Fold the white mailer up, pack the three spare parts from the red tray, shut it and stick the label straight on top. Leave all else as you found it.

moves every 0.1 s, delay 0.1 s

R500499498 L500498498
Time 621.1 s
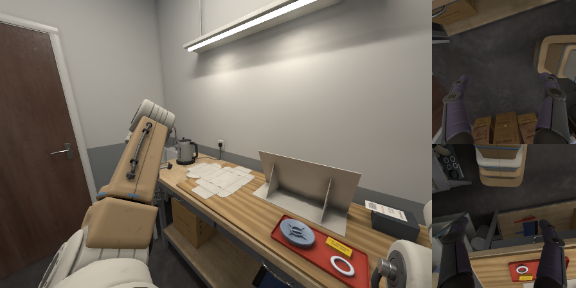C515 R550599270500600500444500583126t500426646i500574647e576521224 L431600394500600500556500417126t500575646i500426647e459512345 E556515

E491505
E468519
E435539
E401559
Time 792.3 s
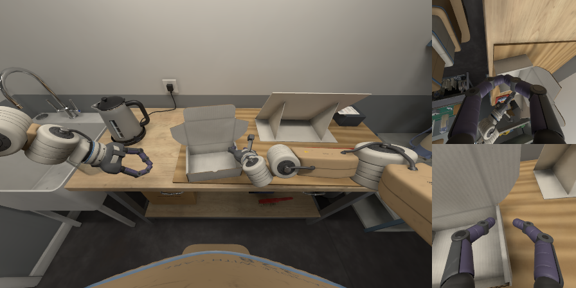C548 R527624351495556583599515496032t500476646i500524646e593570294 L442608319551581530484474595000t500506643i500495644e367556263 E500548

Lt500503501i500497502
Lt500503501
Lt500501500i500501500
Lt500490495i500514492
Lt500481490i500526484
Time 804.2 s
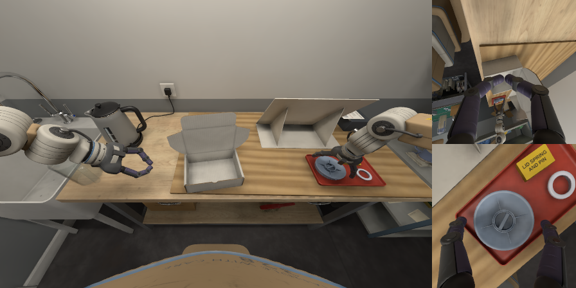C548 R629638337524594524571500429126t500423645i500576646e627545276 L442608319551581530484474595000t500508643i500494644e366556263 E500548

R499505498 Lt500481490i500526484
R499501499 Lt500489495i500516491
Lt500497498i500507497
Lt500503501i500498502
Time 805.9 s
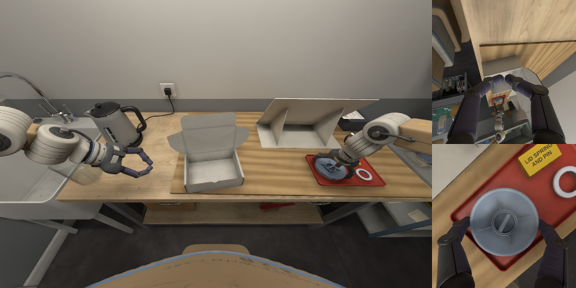C548 R629640338524594524571500429117t500433647i500566647e627546277 L442608319551581530484474595000t500508643i500494644e366556263 E500548

Rt500510502i500484503 Lt500480489i500527482
Rt500513502i500483502 Lt500488494i500517490
Lt500496498i500508496
Lt500503501i500499501
Rt500511502i500482503 Lt500504501i500497502
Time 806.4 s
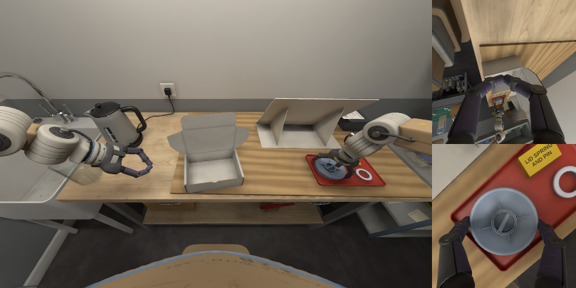C548 R629640338524594524571500429114t500434647i500565647e627546277 L442608319551581530484474595000t500506643i500495644e366556263 E500548

hold
Lt500500499i500499500
Lt500490495i500514492
Lt500481491i500526484
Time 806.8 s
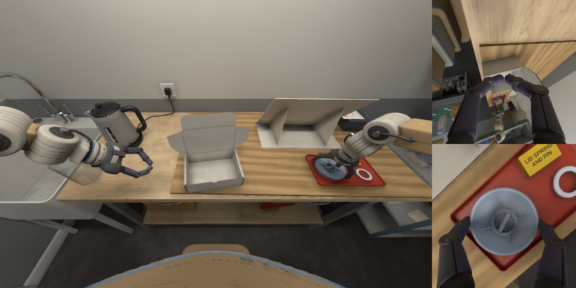C548 R629640338524594524571500429114t500435647i500565647e627546277 L442608319551581530484474595000t500509643i500493645e366556263 E500548

Lt500482491i500526484
Lt500490495i500517491
Lt500497499i500508497
Lt500504501i500498501
Lt500504501i500497501
hold
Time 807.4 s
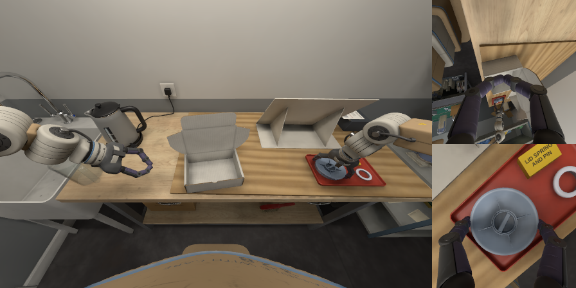C548 R629640338524594524571500429114t500435647i500565647e627546277 L442608319551581530484474595000t500508643i500493645e366556263 E500548

Lt500496499i500506498
Lt500486494i500520490
Lt500479489i500529481
Lt500484492i500523486
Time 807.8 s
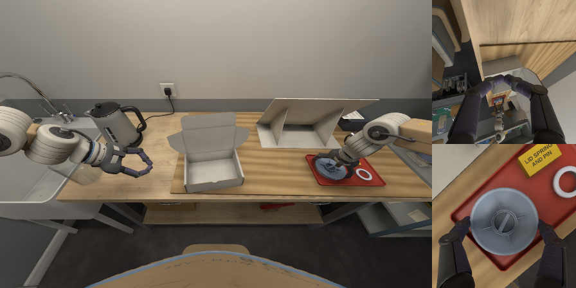C548 R629640338524594524571500429114t500435647i500565647e627546277 L442608319551581530484474595000t500506643i500495644e366556263 E500548

Lt500492496i500514493
R500495498 Lt500499499i500504498
R500484498 Lt500503501i500497501
R497474499500499500500 Lt500503501
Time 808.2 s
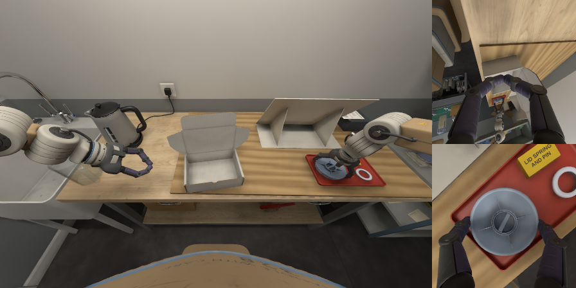C548 R629637337524594524571500429114t500435647i500565647e628545276 L442608319551581530484474595000t500507643i500494645e366556262 E500548

R490468499500497500500
R480470498500493500500 Lt500495498i500508497
R465480497500488500500 Lt500485493i500521489
R453489497500485500500 Lt500480489i500528482
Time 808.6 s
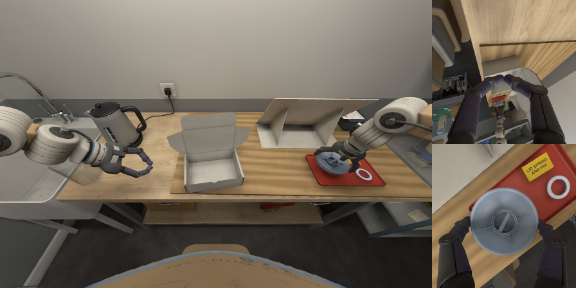C548 R620627337521594527578500437114t500435647i500565647e629540275 L442608319551581530484474595000t500507643i500495644e366556263 E500548

R447492497500483500500 Lt500485492i500521487
R446491497500483500500e485492517 Lt500493496i500512493
R448491496500484500500e483492519 Lt500500499i500503499
R449490496499485501500 Lt500503501i500497501
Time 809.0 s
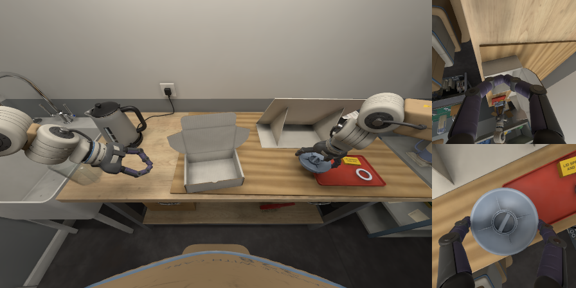C548 R600624336516594531589500455114t500435647i500565647e625538279 L442608319551581530484474595000t500506643i500495644e366556263 E500548

R448490496499484501500 Lt500503501
R449489497500484500500 Li500498501
R449489497500485500500e472488521 Lt500494498i500508497
R448489497500485501500e470485520 Lt500485493i500521489
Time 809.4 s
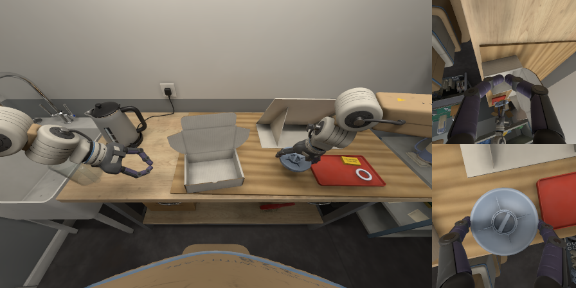C548 R578620335508594534597500477114t500435647i500565647e617536287 L442608319551581530484474595000t500509644i500492645e366556263 E500548

R449490496500484501500e469489518 Lt500480489i500528482
R448490496500484500500 Lt500485492i500522487
R449490497500484500500 Lt500493496i500512493
R449490497500484501500 Lt500500499i500503498
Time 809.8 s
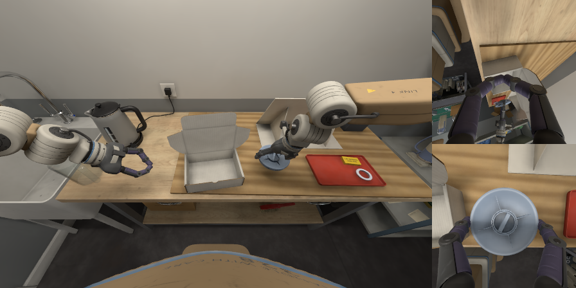C548 R555616334501594535600499500114t500435647i500565647e603530295 L442608319551581530484474595000t500506643i500495644e367555263 E500548

R448491496500483501500 Lt500503501i500497501
R449491496500483501500
R450493497500483500500
R449494497500482500500 Lt500495498i500508497
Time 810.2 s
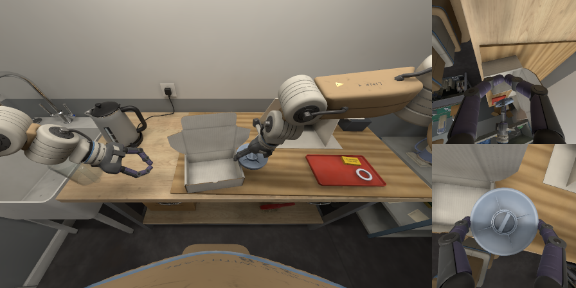C548 R530612333491594533596500528114t500435647i500565647e585528301 L442608319551581530484474595000t500509644i500492645e367555263 E500548

R450496497500481501500 Lt500486493i500521489
R453497497500482501500 Lt500480489i500528482
R456500497500482501500 Lt500485492i500521487
R458502497500481501500 Lt500492496i500512493
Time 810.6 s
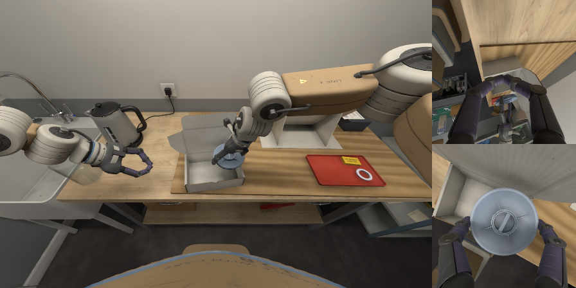C548 R508612332482594528584500554114t500435647i500565647e571529303 L442608319551581530484474595000t500506643i500495644e367555263 E500548

R463505498501481501500 Lt500499499i500503499
R467507499501482501500 Lt500503501i500497502
R472510499500483501500 Li500497501
R479510499500485500500 Lt500502500
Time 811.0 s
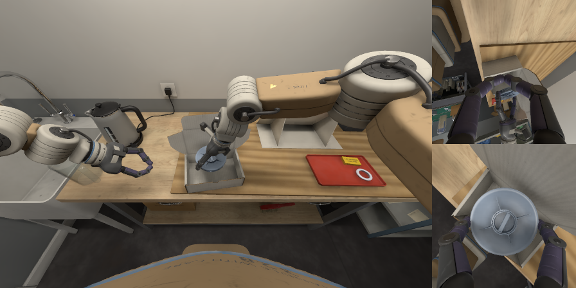C548 R495615332475594523569500572114t500435647i500565647e563531303 L442608319551581530484474595000t500508644i500493645e367556263 E500548

R488506499501491500500 Lt500495498i500508496
R495502499501496501500 Lt500485493i500521488
R499500498 Lt500480489i500528482
Lt500486492i500521487
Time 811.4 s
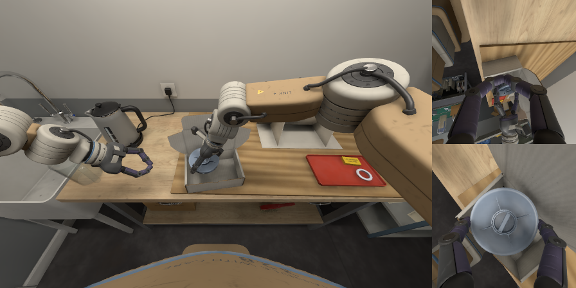C548 R489618332472594521560500580114t500435647i500565647e558533302 L442608319551581530484474595000t500506643i500495644e367556263 E500548

R502499498500500500500 Lt500493496i500512494
Lt500500499i500503499
Lt500504501i500497501
R501498499
Li500498501
